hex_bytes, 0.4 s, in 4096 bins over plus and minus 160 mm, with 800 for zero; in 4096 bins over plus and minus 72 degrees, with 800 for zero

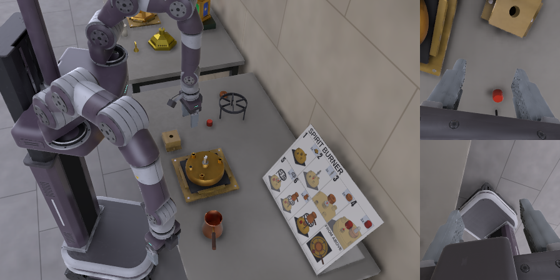R -86 1083 532, 0 100 0, -67 0 -75, 75. L -30 1091 1098, 0 100 0, -50 0 87, 60. Base. Camera 1222, 3 74 67, 100 -5 0

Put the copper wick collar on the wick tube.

7F88037FB800800800164581A638AB7FE8047015C9800800800
